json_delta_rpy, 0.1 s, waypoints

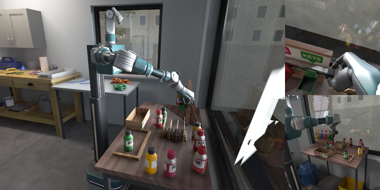R 655 -40 178, 0 39 -92, 100 -3 -1, 10, tips 11 29 123, 16 63 125, 7 45 63, -10 43 56, -22 42 51. Base. Camera 738 -1093 560, -34 89 -31, 93 36 2

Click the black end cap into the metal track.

{"arm": {"position": {"x": -0.1, "y": -2.8, "z": 0.4}, "rotation": {"roll": -0.4, "pitch": 0.4, "yaw": 0.2}, "grip": 0.23, "thumb": {"thumb_x": 3.0, "thumb_y": -10.0, "thumb_z": 1.0}, "index": {"index_x": -1.0, "index_y": 9.0, "index_z": 0.0}, "middle": {"middle_x": 0.0, "middle_y": -2.0, "middle_z": 5.0}, "ring": {"ring_x": 0.0, "ring_y": -1.0, "ring_z": 4.0}, "little": {"little_x": 0.0, "little_y": -1.0, "little_z": 3.0}}, "base": {"forward": 0.0, "left": 0.2, "turn_left": 0.0}}
